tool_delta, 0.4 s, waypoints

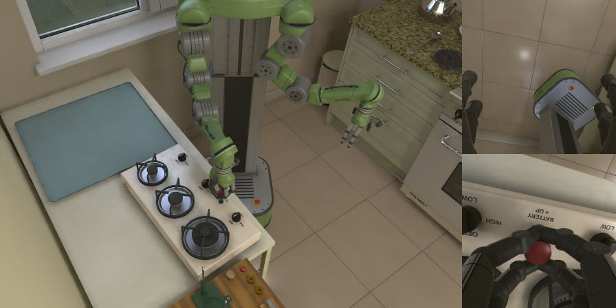R 3 1313 948, -2 100 -1, 78 1 -63, 0, tips 20 -3 145, 18 6 144, -18 2 144, -18 -5 144. L 604 1342 1308, 0 100 0, -72 0 -70, 126, tips 18 74 147, 18 -74 147, -18 -74 147, -18 74 147. Base. Camera 2235, 2 75 66, 100 -3 0

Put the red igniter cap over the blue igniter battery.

R500499503501500603500t498509495i500486493m500485491r500514493 L500500500500501501500 B500500500
